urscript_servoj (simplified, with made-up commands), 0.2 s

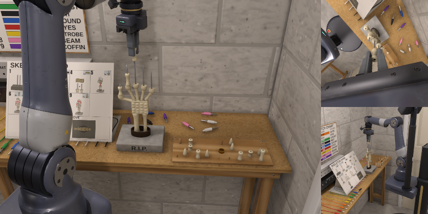R joints 5 21 65 1 93 -89, 501 -36 360, 1 1 -100, 99 -11 1, 14. Torso joints 508. Base. Camera -329 -404 674, 82 28 -50, 31 -95 -1
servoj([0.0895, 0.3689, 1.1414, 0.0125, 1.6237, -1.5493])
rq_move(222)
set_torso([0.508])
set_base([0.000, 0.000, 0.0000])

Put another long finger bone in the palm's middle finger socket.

servoj([0.0894, 0.3696, 1.1466, 0.0122, 1.6177, -1.5494])
rq_move(255)
